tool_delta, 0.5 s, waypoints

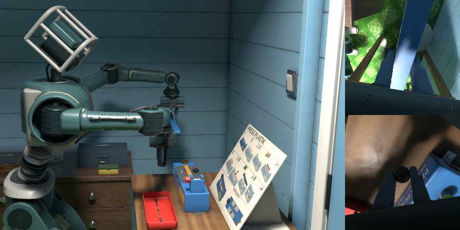R -30 592 1826, 1 100 0, 67 -1 74, 24. L 5 505 2187, 0 100 -1, 99 0 12, 25. Base. Camera 1477, 0 21 98, 100 -2 0

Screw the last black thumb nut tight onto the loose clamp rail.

R419482460501501384477 L500500499500500500475 B500500500
